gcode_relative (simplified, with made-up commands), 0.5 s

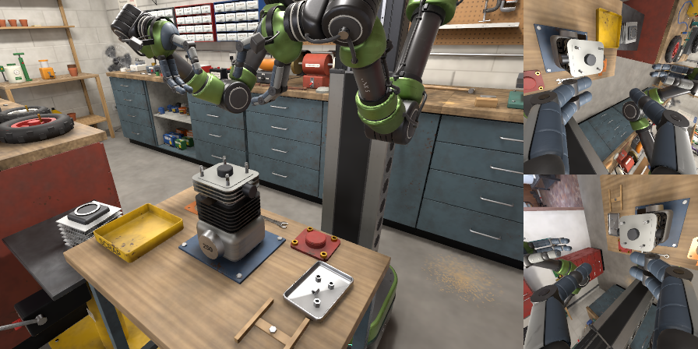R 548 -187 447, 0 67 -74, 0 -74 -67, 54, tips 0 -36 145, 12 35 146, -12 35 146. L 548 -5 447, 0 -67 -74, 0 -74 67, 53, tips 0 36 146, 12 -35 147, -12 -34 147. Base. Camera 1027 395 549, -70 -56 -44, -61 79 -4

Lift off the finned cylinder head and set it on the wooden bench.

T1 G91 G1 X0.4 Y0.2 Z-44.5 A0.0 B0.0 C0.0 S54.3
T2 G91 G1 X0.4 Y0.2 Z-44.4 A0.0 B0.0 C0.0 S53.3
